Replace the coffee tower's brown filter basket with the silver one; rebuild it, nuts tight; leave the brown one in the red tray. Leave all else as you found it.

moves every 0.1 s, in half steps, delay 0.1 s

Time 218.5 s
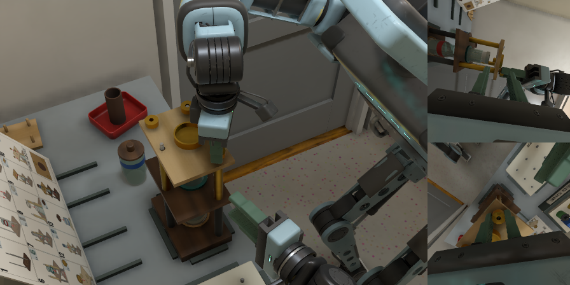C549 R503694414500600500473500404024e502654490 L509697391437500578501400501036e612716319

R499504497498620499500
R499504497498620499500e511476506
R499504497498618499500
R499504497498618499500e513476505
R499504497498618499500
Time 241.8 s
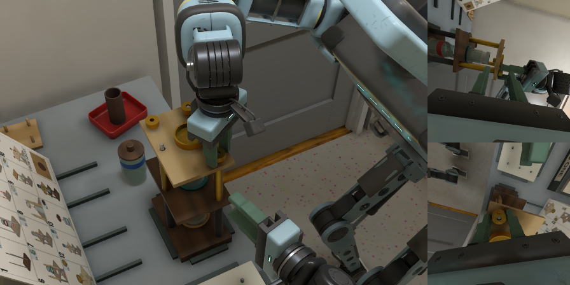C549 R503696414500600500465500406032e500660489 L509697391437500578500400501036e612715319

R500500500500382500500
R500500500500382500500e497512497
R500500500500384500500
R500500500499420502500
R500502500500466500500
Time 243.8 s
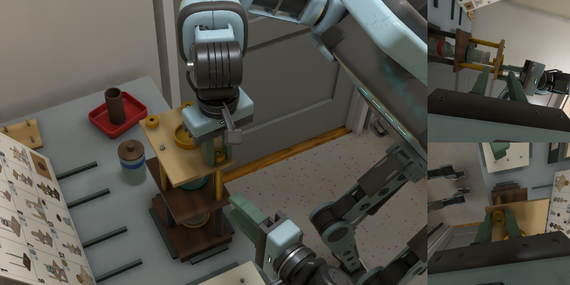C549 R503696414500600500406500465026e503653491 L509697391437500578500400501036e612715319

R499498502500586500500
R499498502500586500500
R499498502500586500500e509480503
R499496504500586500500
R499496504500586500500
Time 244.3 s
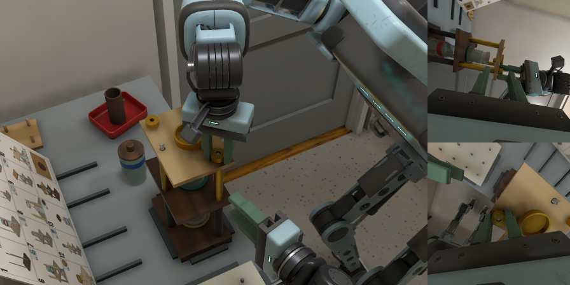C549 R503696414500600500410500544026e505649491 L509697391437500578501400501036e612715319

R499496502500586500500e511480504
R501498503500582500500
R501496503500564500500
R499496502500542500500
R499500502500486500500
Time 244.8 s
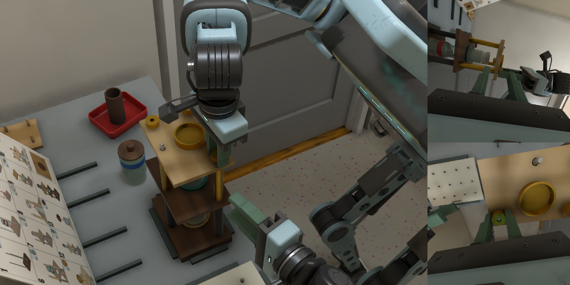C549 R503696414500600500453500588026e507646491 L509697391437500578500400501036e612715319

hold
hold
hold
hold
R500500500500540500500
R500500500500572500500e500500500
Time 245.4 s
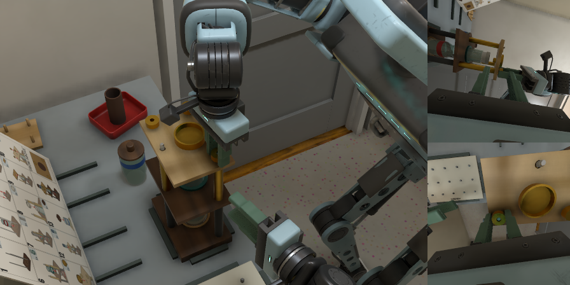C549 R503696414500600500453500588025e506646491 L509697391437500578500400501036e612715319

R500500500500554500500
R500500500500522500500
hold
hold
R500500500500504500510
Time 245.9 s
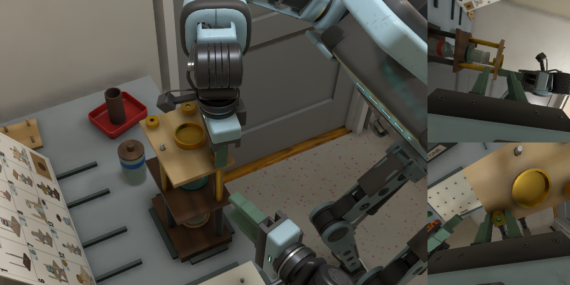C549 R503696414500600500474500597026e506647491 L509697391437500578500400501036e612715319

R500500500500504500507
hold
hold
R500496500500498500500
R497478501500488500500
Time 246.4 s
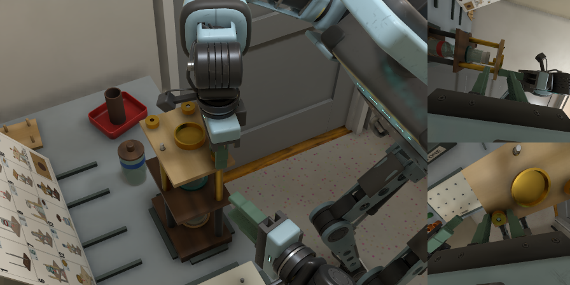C549 R503696414500600500475500597033e506647491 L509697391437500578500400501036e612715319

R492460506500472500500
R475460519500442500503
R456470529500416500500
R445484536500406500500
R443494538500404500500
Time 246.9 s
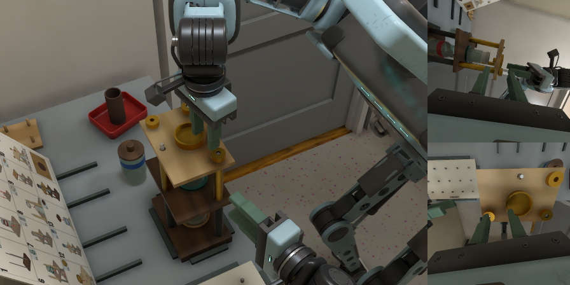C549 R494688419500600500425500566036e504649495 L509697391437500578500400501036e612715319

R443500538502404501500e485524525
R443502538502404501500e488518521
R445504538500404500500e488520523
R445506536499406502500e488522523
R446506534499410502500e490520518
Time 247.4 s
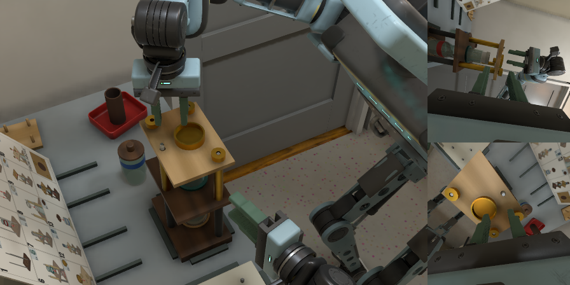C549 R478688430500600500402500481036e500656501 L509697391437500578500400501036e612715319

R456506529500424500500e492516512
R470506521502446501500e496508507
R484502509501472503500
hold
hold
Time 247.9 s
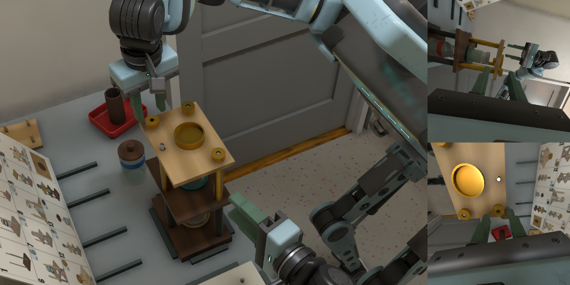C549 R471689434500600500418500442036e499658503 L509697391437500578500400501036e612715319

R501514498500500500500
R503530497
R503534497
R501526498
R500514500
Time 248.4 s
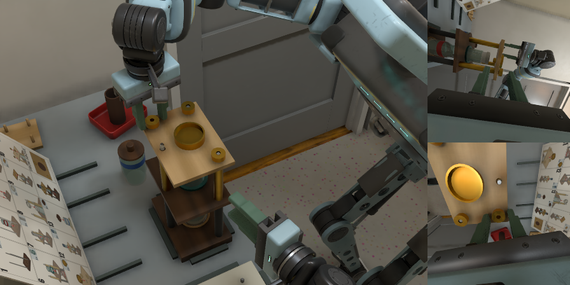C549 R472695434500600500418500442036e497661504 L509697391437500578500400501036e612715319

hold
hold
R500500500500500500483
hold
hold
hold
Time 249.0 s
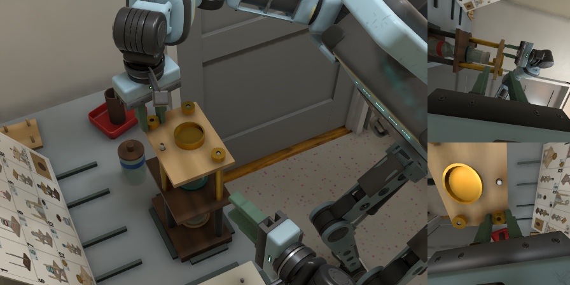C549 R472696434500600500418500442026e497661504 L509697391437500578500400501036e612715319

hold
hold
R500486500500478500490
R501472498500452500500
R504460495500432500500e509480486
R508456488500418500500e515466482
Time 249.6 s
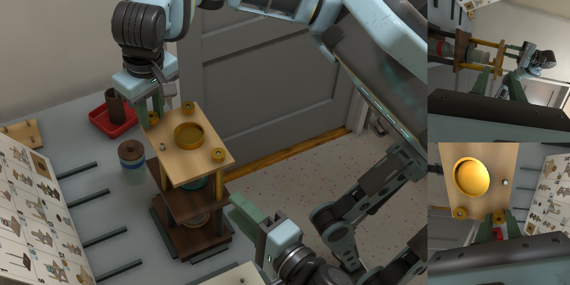C549 R472691433500600500441500420026e498659503 L509697391437500578500400501036e612715319

R515466474500410500500e514472471
R520480458500406500500e512486460
R522492453500408500500e508498456
R522494455499416502500e507500460
R516498465499434502500e506502470
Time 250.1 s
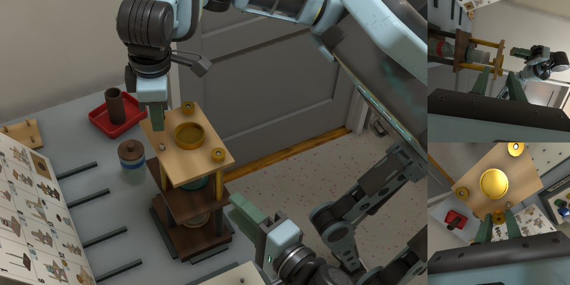C549 R476685424500600500514500401026e501656494 L509697391437500578500400501036e612716319

R512500477500452500500
R506500487500474500500
R501500496
hold
hold
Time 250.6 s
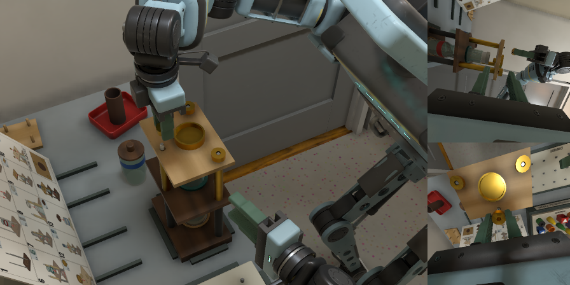C549 R479685420500600500543500410026e502656489 L509697391437500578500400501036e612715319

R500502500
R498506499
R496510501
R496510501
R496510499
R496510499
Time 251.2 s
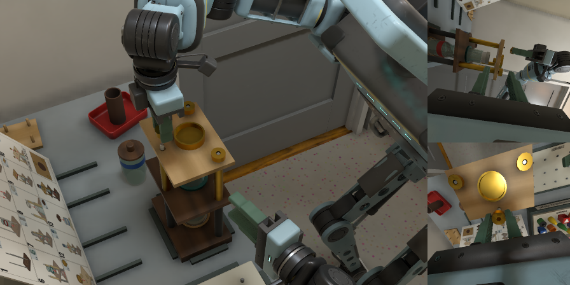C549 R478687420500600500543500410026e501657489 L509697391437500578500400501036e612715319

R496510499
R498510499
R500510500
R499510502
R499510502
